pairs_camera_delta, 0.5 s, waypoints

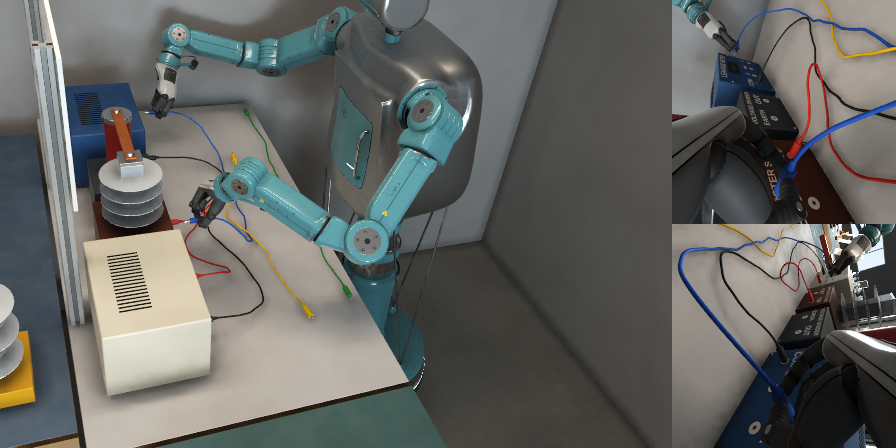R -505 -303 2019, -55 74 38, 32 61 -73, 2, tips 18 34 106, 20 57 108, 7 45 63. L -322 -5 1669, -54 77 34, 41 59 -69, 2, tips 18 -34 106, 18 -57 108, 7 -45 63. Base. Camera 1158, 13 -78 -61

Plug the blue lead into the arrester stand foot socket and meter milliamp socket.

R: position x=-11 y=+4 z=-4 rotation rx=+0.4 ry=-2.5 rz=-1.7 grip=-2 thumb thumb_x=+0 thumb_y=+3 thumb_z=-1 index index_x=+0 index_y=-4 index_z=-2 middle middle_x=+0 middle_y=+0 middle_z=+1 | L: position x=-12 y=+4 z=-2 rotation rx=+0.0 ry=+2.1 rz=+1.9 grip=-2 thumb thumb_x=+1 thumb_y=-3 thumb_z=-2 index index_x=+1 index_y=+5 index_z=-2 middle middle_x=+0 middle_y=+0 middle_z=+1 | base forward=+0 left=+0 turn_left=+0.0
